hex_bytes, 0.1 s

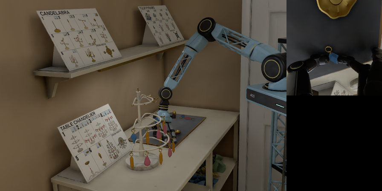R 59 774 1882, -17 97 -19, 52 -7 -85, 22, tips 0 -26 157, 30 116 164, 0 19 160, -30 113 166. Base. Camera 788, -1 26 97, 100 5 0

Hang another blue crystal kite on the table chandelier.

7FC7FF7E7800800800F4B800800800800800800800800800800800800800800800
